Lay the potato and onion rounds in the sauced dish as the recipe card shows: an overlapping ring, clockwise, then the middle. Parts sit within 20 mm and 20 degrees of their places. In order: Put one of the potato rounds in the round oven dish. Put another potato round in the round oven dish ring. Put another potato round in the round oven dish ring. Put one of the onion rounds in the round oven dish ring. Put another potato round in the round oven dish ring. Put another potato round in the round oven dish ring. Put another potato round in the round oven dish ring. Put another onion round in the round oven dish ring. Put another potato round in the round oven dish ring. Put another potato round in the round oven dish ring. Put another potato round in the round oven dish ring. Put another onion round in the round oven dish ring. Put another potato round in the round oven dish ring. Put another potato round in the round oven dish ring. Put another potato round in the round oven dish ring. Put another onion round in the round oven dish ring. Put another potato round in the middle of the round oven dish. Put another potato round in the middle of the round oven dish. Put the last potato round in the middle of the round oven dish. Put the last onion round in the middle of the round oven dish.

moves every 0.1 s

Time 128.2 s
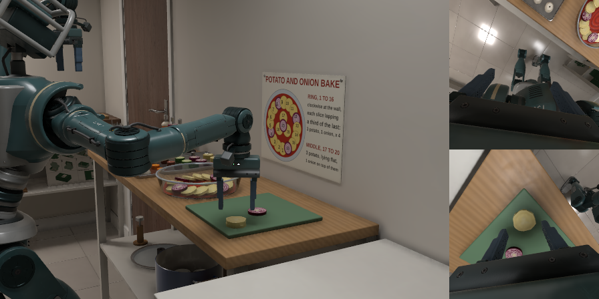C511 R508589531501600500400501504066e454544479 L374509639501600500571499430110e309477669

hold
hold
R500507499
R500514498500500501500
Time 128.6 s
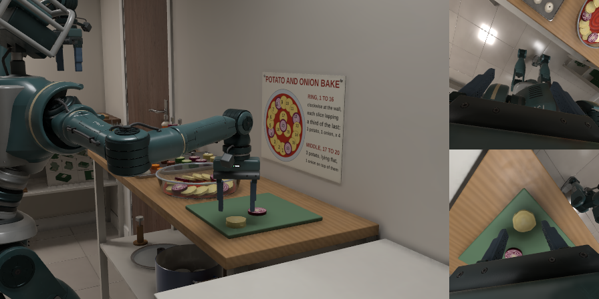C511 R508591531500600500400500504066e454544479 L374509639501600500571499430110e309477669

R500517498
R500515499
R500509499
hold
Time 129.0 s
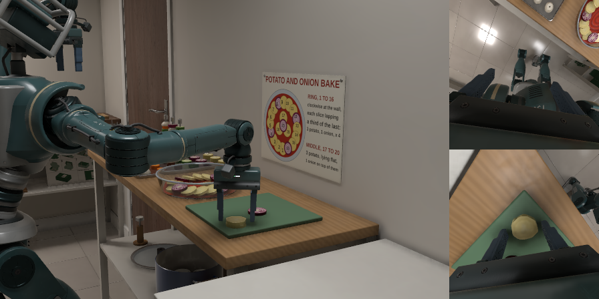C511 R508596531500600500400500504066e454544479 L374509639501600500571499430110e309477669

hold
R500499500500500500479
hold
hold
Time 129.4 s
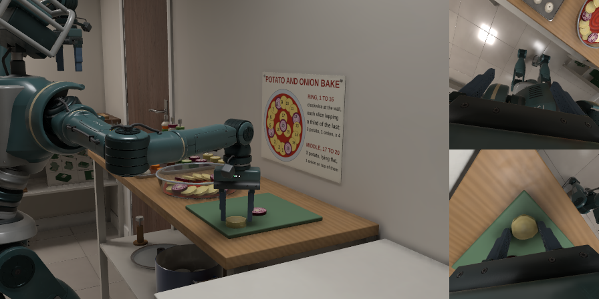C511 R508596531500600500400500504050e454544479 L374509639501600500571499430110e309477669

hold
hold
hold
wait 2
R498492505
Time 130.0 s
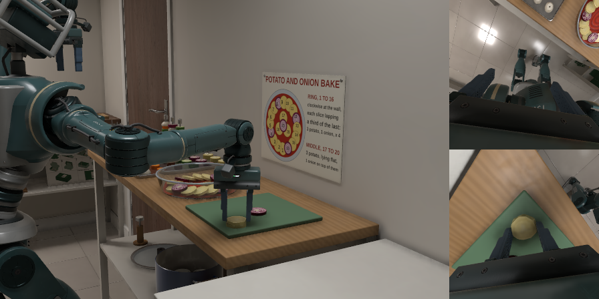C511 R508596531500600500400500504047e454544479 L374509639501600500571499430110e309477669

R496484512500499500500
R491481527500497500500
R485483542500495500500
R483486549500491500500
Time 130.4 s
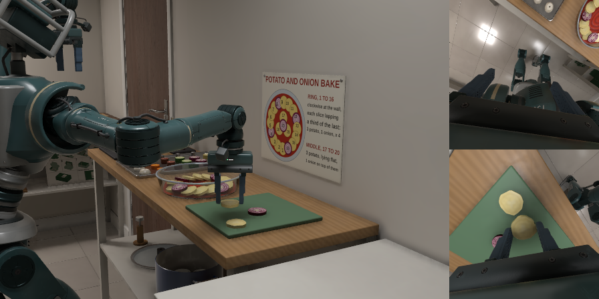C511 R503588545500600500400500498047e458540483 L374509639501600500571499430110e309477669

R483489549500488500500
R482491550500486500500
R482493550500486500500
R482496550500486500500e522476534
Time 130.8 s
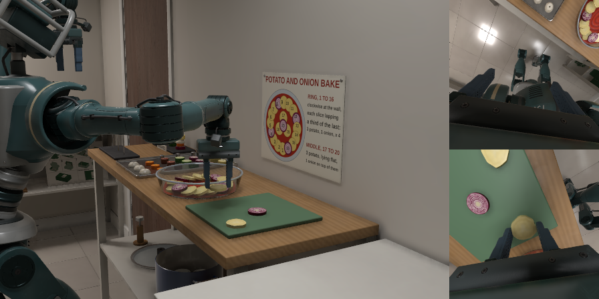C511 R494585567500600499403500477047e469531494 L374509639501600500571499430110e309477669

R482497551501486500500e521476539
R483498551501486500500e518477540
R483500550500486500500
R483500550500486500500
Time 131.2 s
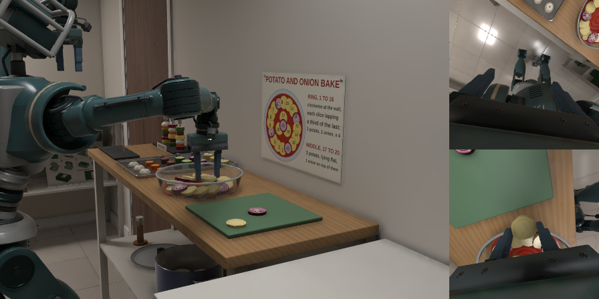C511 R486584590500600499410500457047e477521513 L374509639501600500571499430110e309478669

R482501551501486501500
R482501551501486500500
R482500551501486500500
R483500551501488500500e500491551
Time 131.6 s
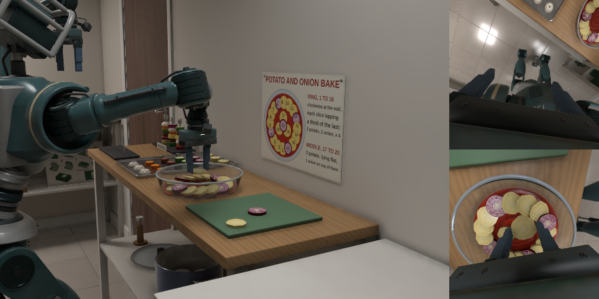C511 R478585612500600500421500438047e480517536 L374509639501600500571499430110e309477669

R483501548501490500500
R487501538500493500500
R491500526
R496499513
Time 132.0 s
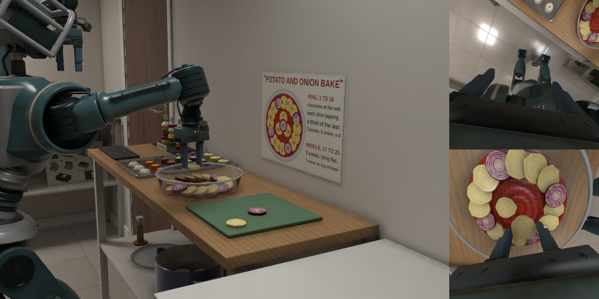C511 R472585627500600499427499432047e479515553 L374509639501600500571499430110e309477669

hold
hold
hold
R500500500
R500502500
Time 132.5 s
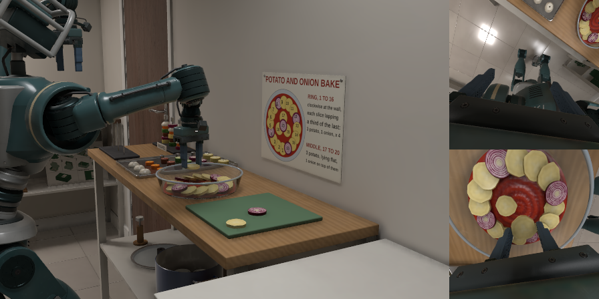C511 R472585627500600499427499432047e479515554 L374509639501600500571499430110e309478669

R500508500
R500517499
R501526499501500499500
R501531499
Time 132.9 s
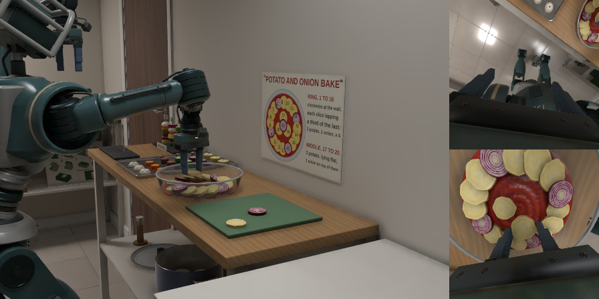C511 R472592627500600500427500432047e479518555 L374509639501600500571499430110e309478669

R500525499
R500516500500500500510
R500507500
hold
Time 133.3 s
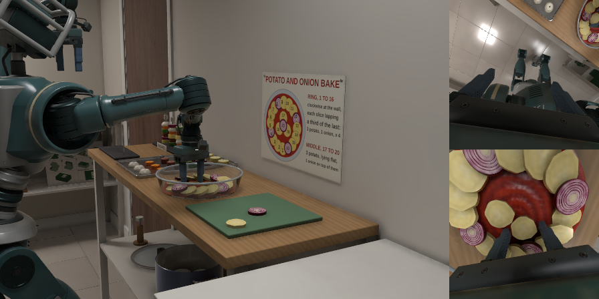C511 R472600627500600500426500432057e480522556 L374509639501600500571499430110e309478669

hold
hold
hold
R500490500
R501480497500500500509
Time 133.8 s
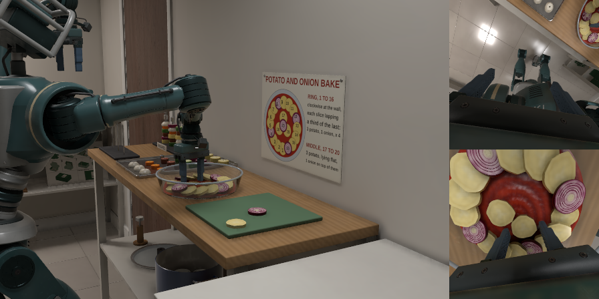C511 R472597627500600501427501432057e480521555 L374509639501600500571499430110e309478669

R505472486
R509470473500502500500e501485469
R513477463500504500500e501489460
R516486455499505501500e500496454
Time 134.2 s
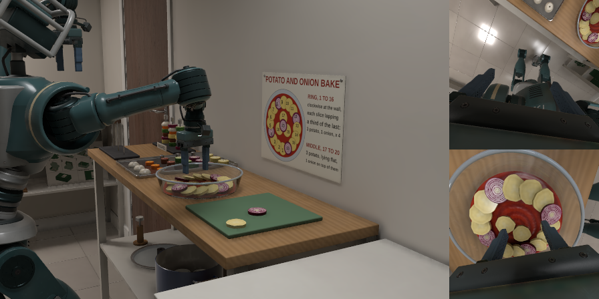C511 R477586614501600501424501435066e480516542 L374509639501600500571499430110e309478669

R517493453499505501500
R517497452500506500500
R517499452500506500500
R517500452499506500500
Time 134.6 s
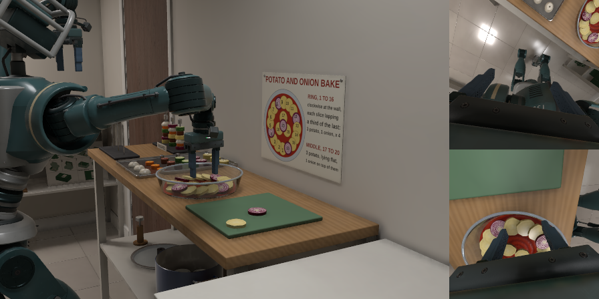C511 R485584593500600501419501442066e479519520 L374509639501600500571499430110e309478669

R517501452499506500500
R517503452499506500500
R517504453499506500500
R517505453500506500500
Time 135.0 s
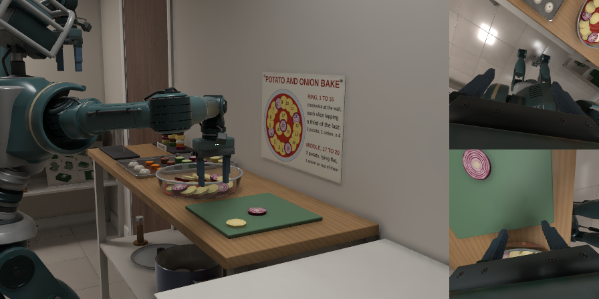C511 R493586571500600500413501450066e473527501 L374509639501600500571499430110e309478669

R517505453500506500500
R516505452499505500500
R517505452499505500500
R517505453500506500500
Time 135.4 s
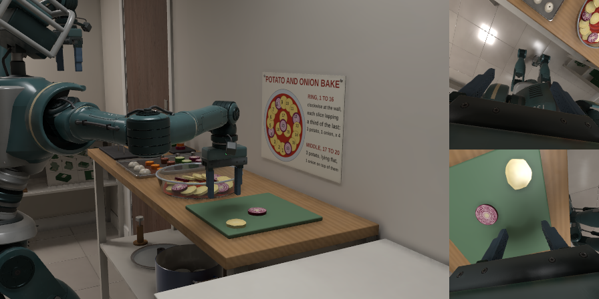C511 R501588550500600501409501458066e463536487 L374509639501600500571499430110e309478669

R517505453499506500500
R516505455499504500500e482515485
R512504465e487513490
R508503477500501500500e492510495
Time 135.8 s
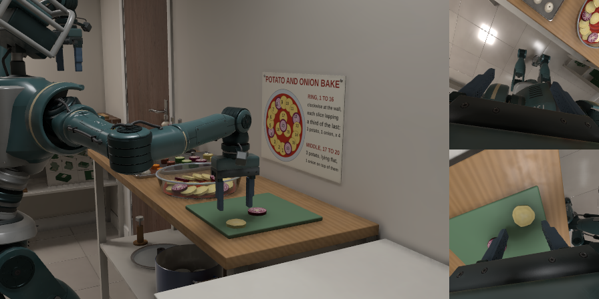C511 R507590533500600500407500462066e455543480 L374509639501600500571499430110e309478669

R505501489e497504498
R502500497
hold
hold
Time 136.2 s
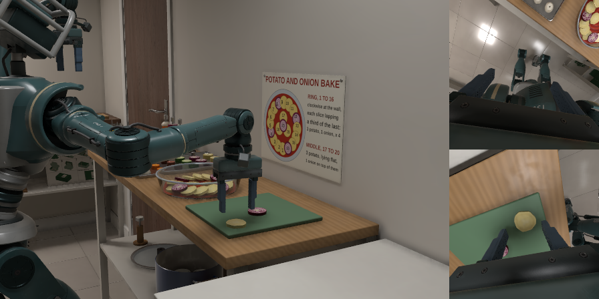C511 R508590531500600500407500463066e454544479 L374509639501600500571499430110e309478669

R499507500
R499514500
R499516500
R499516501
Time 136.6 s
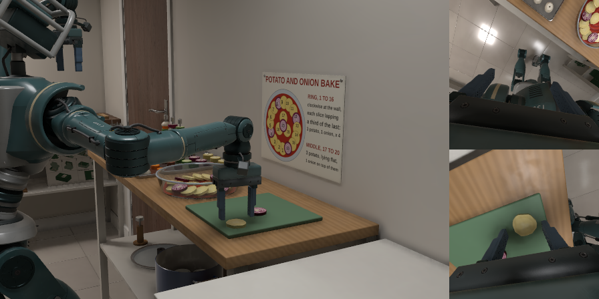C511 R508595531500600500407500463066e454544479 L374509639501600500571499430110e309478669

R500512501
R500507500
hold
R500501500
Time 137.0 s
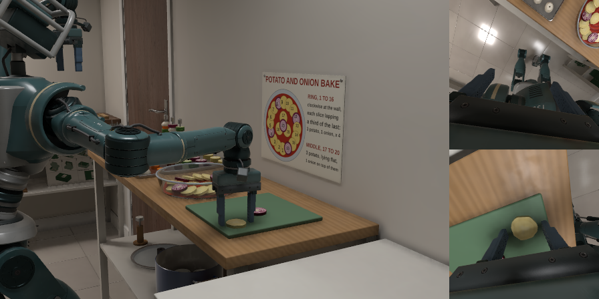C511 R508598531500600500407500463066e454544479 L374509639501600500571499430110e309478669

R500500500499500500479
R500500500
R500500500500500500500
hold
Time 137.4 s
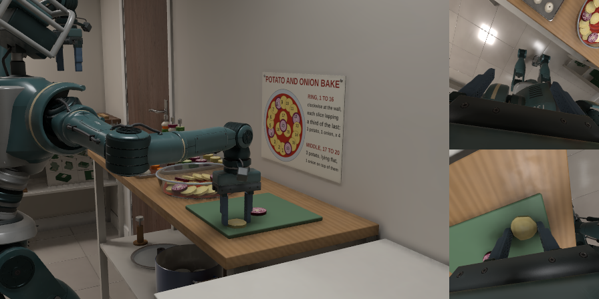C511 R508598531500600499407500463049e454544479 L374509639501600500571499430110e309478669

hold
hold
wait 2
R499491504
R497481510
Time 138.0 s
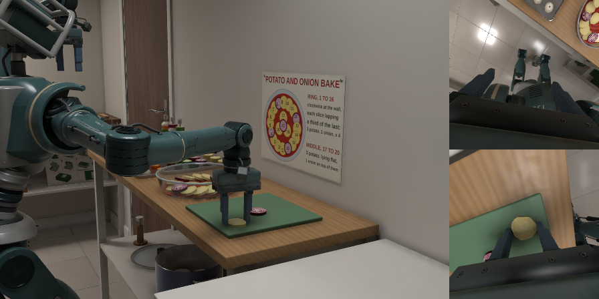C511 R508597532500600500407500463047e454543479 L374509639501600500571499430110e309478669

R492477524500501500500
R487478539500503500500
R485482547500505500500
R484487549500507500500
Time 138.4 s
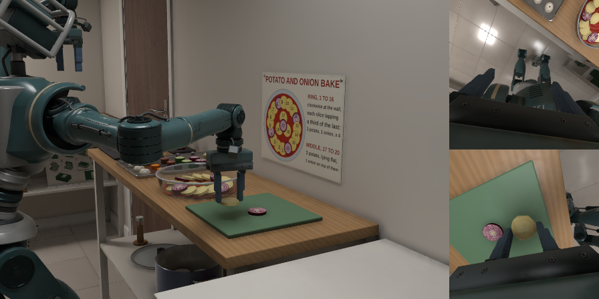C511 R502588547500600499406500467047e461538485 L374509639501600500571499430110e309478669

R484490550500508500500
R483492550500508500500e522476530
R483495550501508500500
R484497550501508500500
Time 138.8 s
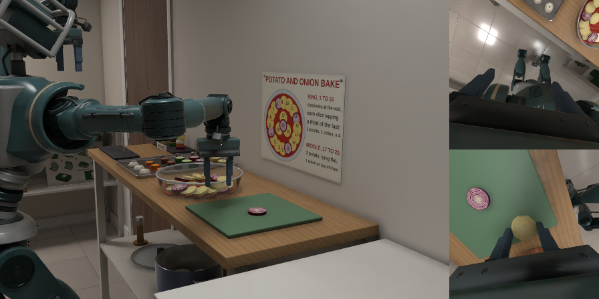C511 R495584569500600500402500479047e471528498 L374509639501600500571499430110e309477669

R484500550500508500500
R484500551500508500500
R483500551501507500500e513480545
R483500551501507500500
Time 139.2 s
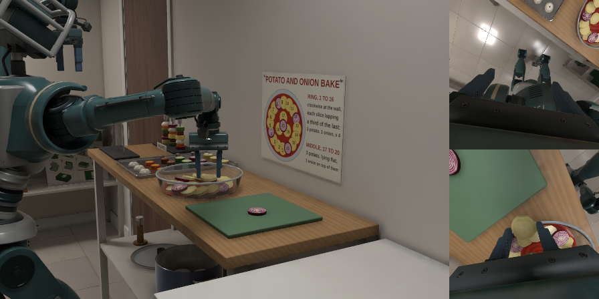C511 R487584592500600499400500490047e478519518 L374509639501600500571499430110e309478669

R484500550501507500500
R484501548501506500500
R487500539501504500500
R492500526
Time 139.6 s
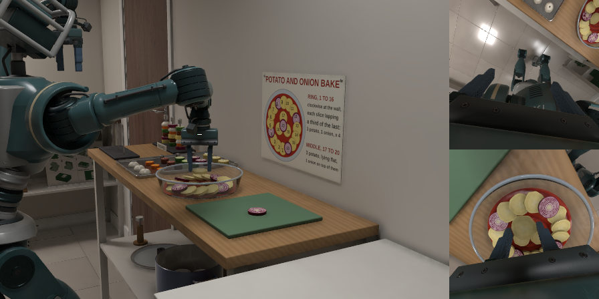C511 R479584612500600500400500499047e480515538 L374509639501600500571499430110e309478669

R496500512
R499500503
hold
hold
hold
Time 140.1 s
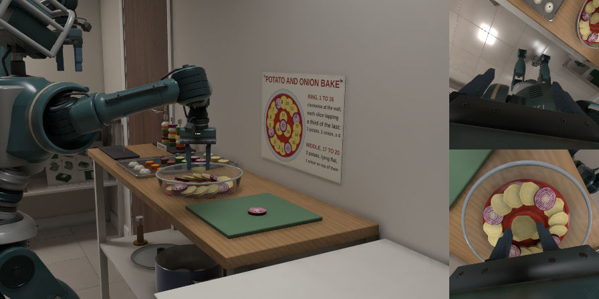C511 R478584615500600500400500499047e480515541 L374509639501600500571499430110e309478669

hold
hold
hold
R500500499
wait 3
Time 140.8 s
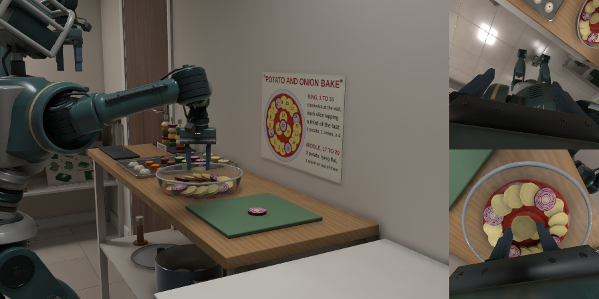C511 R478584615500600500400500499047e480515541 L374509639501600500571499430110e309478669

R500508501
R500518501
R501527500499500499500
R501532500e502509508
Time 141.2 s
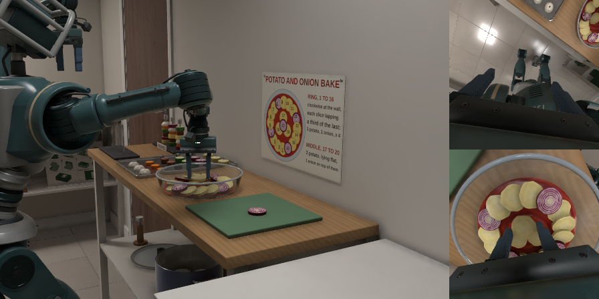C511 R479593615500600500400500499047e481518542 L374509639501600500571499430110e309478669

R500526501
R500515501500500500510
R500507500
hold
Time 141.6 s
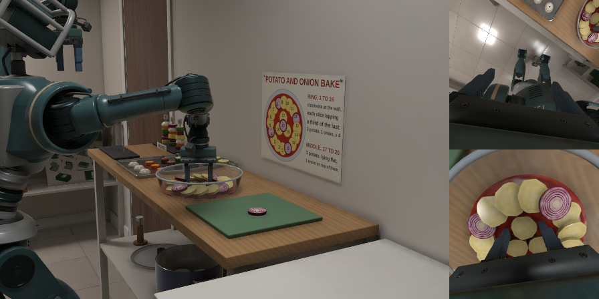C511 R479600615500600500400500499057e481520544 L374509639501600500571499430110e309477669

hold
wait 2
R500489499
R502478497500500500509
R510470486
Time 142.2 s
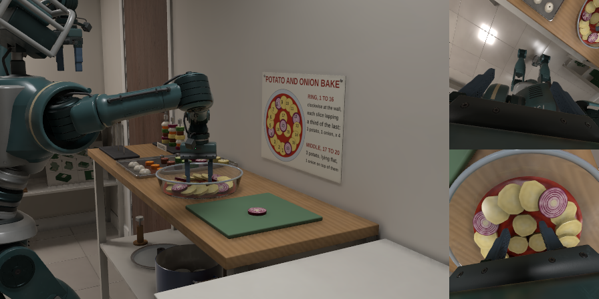C511 R479595615500600500400500499057e481519543 L374509639501600500571499430110e309477669

R518469474
R525477463500501501500
R529489457e495501459
R531497455500501500500
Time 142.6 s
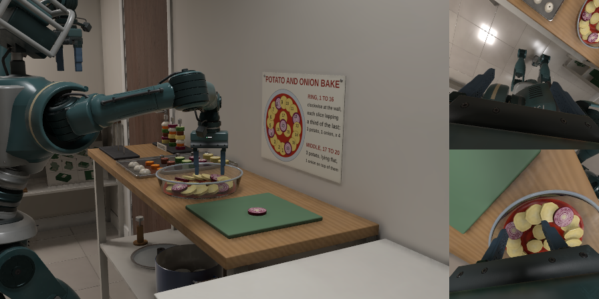C511 R490585600500600500400500500066e480517526 L374509639501600500571499430110e309478669

R531501455500502500500
R531504455
R531506455
R531506455499501500500
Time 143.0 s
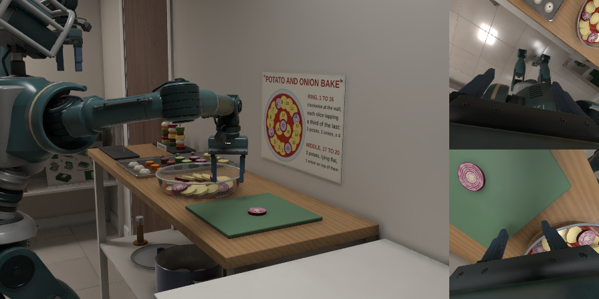C511 R504586580500600500400500502066e476523510 L374509639501600500571499430110e309478669

R530507455
R530508456500501500500
R529508458
R524506466
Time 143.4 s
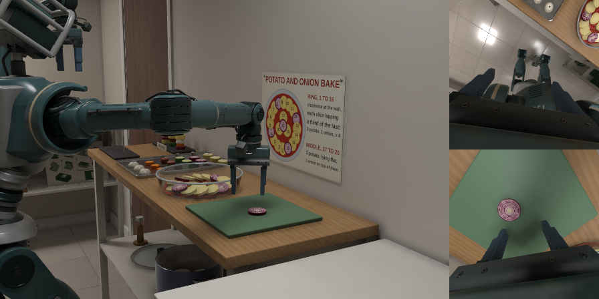C511 R518589561499600500400499503066e472529501 L374509639501600500571499430110e309478669

R516504477499501499500
R508501489
R503500497
R500500500500500500500
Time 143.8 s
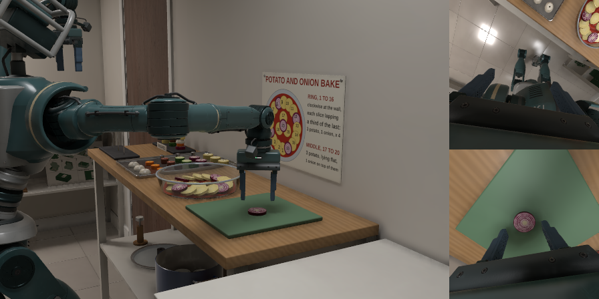C511 R522590554500600500400500504066e471530499 L374509639501600500571499430110e309478669

hold
R500500500
hold
R500503501
R500510501
R500515501
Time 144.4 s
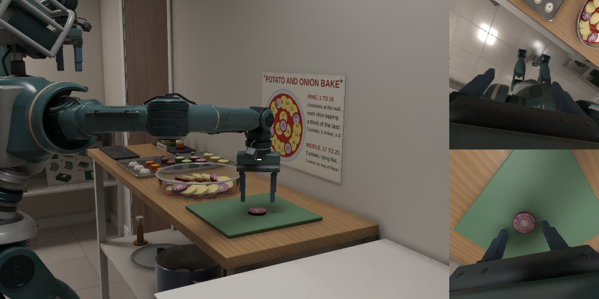C511 R522592554500600500400500504066e472530499 L374509639501600500571499430110e309478669

R501516501
R501514501
R500509501
R499505500
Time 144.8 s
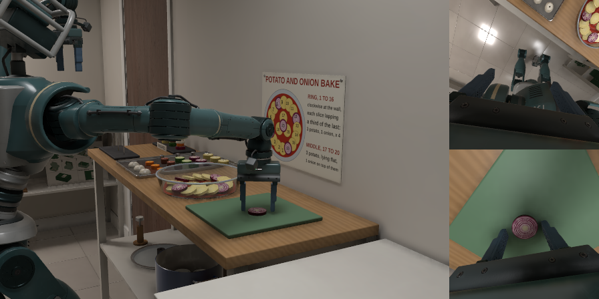C511 R522598555500600500400500504066e472531500 L374509639501600500571499430110e309478669

hold
hold
R500500500500500500479
hold
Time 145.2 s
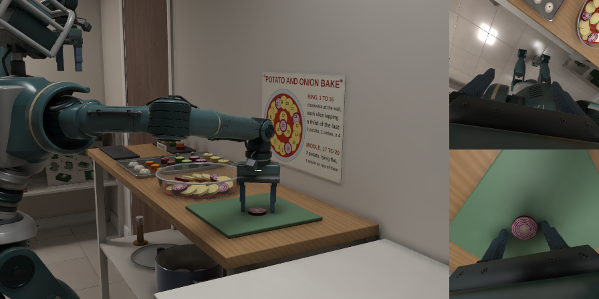C511 R522599555500600500400500504062e472531500 L374509639501600500571499430110e309478669

hold
hold
hold
hold
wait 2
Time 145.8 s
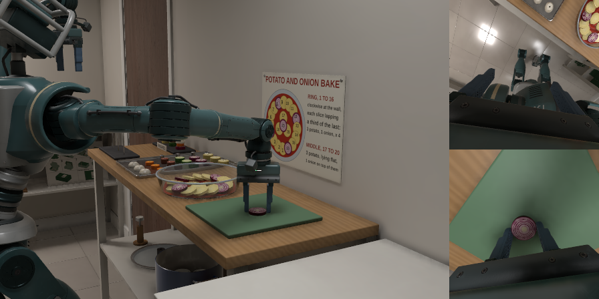C511 R522599555500600500400500504047e472531500 L374509639501600500571499430110e309478669

R499491502
R497482506
R489478518
R481477531
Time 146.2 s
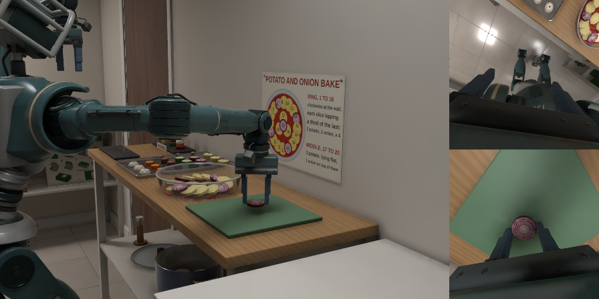C511 R520592559500600500400500504047e472530501 L374509639501600500571499430110e309478669

R477480538
R476485540e508488518
R475490541500500500500e508488520
R474493542e509488525
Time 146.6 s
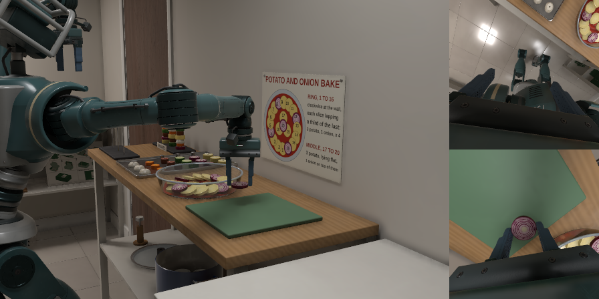C511 R509585576500600500400500504047e476525508 L374509639501600500571499430110e309477669

R474495543
R474497542
R474499542
R474500542
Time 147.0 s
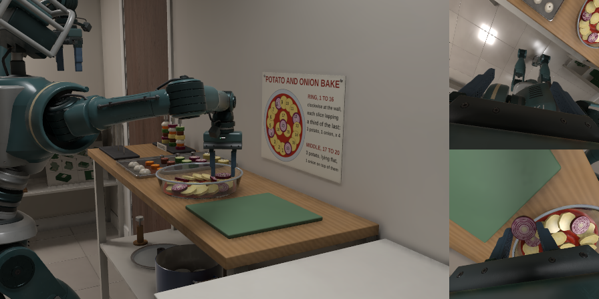C511 R497584594500600499400500504047e480521522 L374509639501600500571499430110e309477669

R474500543e504489536
R474501542
R475501542501500499500
R476501540
